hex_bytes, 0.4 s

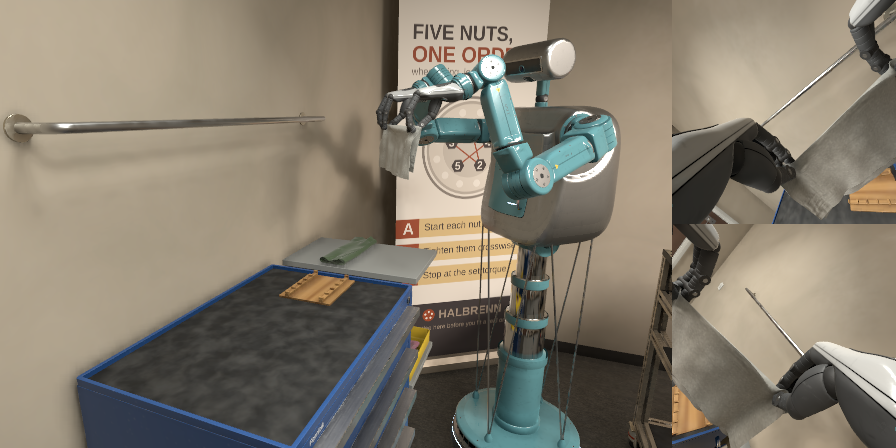R 148 40 1316, -40 91 -12, -87 -42 -26, 0, tips 13 41 123, 18 53 125, 5 53 125. L 194 40 1119, -42 91 -6, 89 42 15, 0, tips 15 -44 123, 22 -55 125, 4 -52 124. Base. Camera 1439, 0 24 97, 100 1 0

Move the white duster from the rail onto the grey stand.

67570B9157F67858FDFF38008008008008008008008008009B27FA9837FD88090FFFF800800800800800800800800800800800800
